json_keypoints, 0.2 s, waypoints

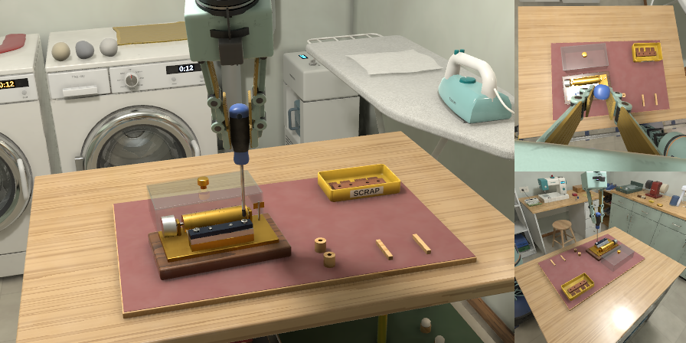R 585 -463 248, -9 -32 -94, -98 18 3, 30. Camera 755 580 652, -17 -90 -41, -98 20 -3
{"arm": {"points": [595.0, -425.0, 360.8, 609.3, -467.9, 246.8, 559.9, -458.7, 248.2]}}

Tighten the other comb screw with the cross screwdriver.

{"arm": {"points": [579.1, -425.5, 363.0, 590.6, -462.9, 249.1, 570.8, -465.4, 249.6]}}
